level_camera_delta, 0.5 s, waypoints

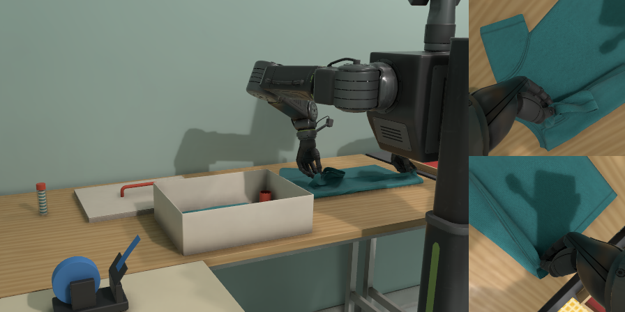R 575 456 1576, 33 57 -75, -23 82 53, 0, tips 14 40 102, 18 49 107, 4 45 105, -10 40 102, -24 41 92. L 269 445 1513, 32 60 -73, 24 -80 -55, 0, tips 13 -35 103, 18 -48 105, 3 -47 104, -10 -44 102, -23 -45 92. Base. Camera 492, 0 25 97, 100 0 0

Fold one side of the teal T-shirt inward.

R499500501495499498500t500509496i499487495m500496498r500500500l500500500 L499501501491500496500t501490496i500507498m500501500l500500500 B500500500
